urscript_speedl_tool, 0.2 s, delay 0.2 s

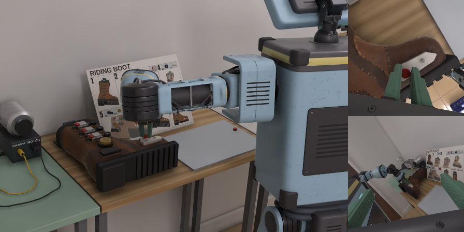R 578 493 1896, -99 7 -14, -11 35 93, 110. L -55 830 1637, 5 96 27, 99 0 -17, 15. Base. Camera 978, 2 42 91, 100 -5 0

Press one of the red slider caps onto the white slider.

speedl(in_tool([0.000, 0.000, 0.000, 0.00, 0.00, 0.00]), a=5) # right
rq_move(0) # right
speedl(in_tool([-0.011, 0.001, 0.041, 0.00, 0.00, 0.00]), a=5) # left
rq_move(255) # left
set_base([0.000, 0.000, 0.00])
